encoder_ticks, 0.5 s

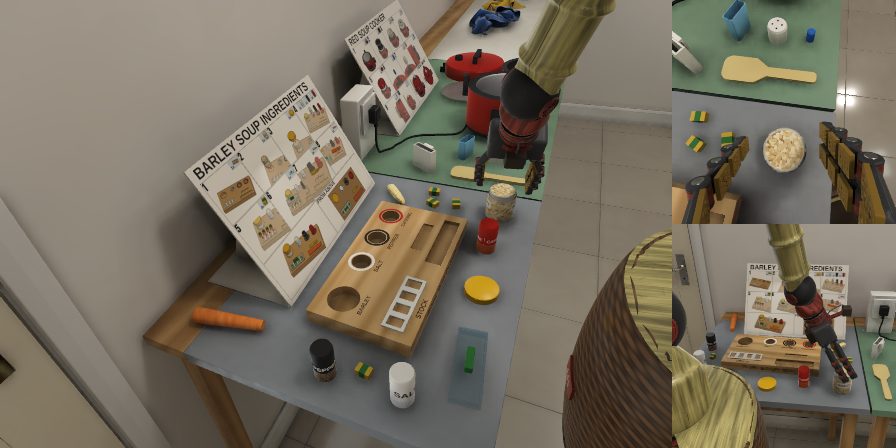R joints 42 -3 59 104 -95 20 -46, 324 -384 91, 4 -48 -88, -100 -9 1, 82. Torso joints 261. Camera 343 437 618, 32 -72 -62, -94 -34 -9
2522,2010,2717,3235,971,2271,1527,82,261

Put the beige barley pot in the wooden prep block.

2523,2006,2820,3157,898,2273,1598,46,261
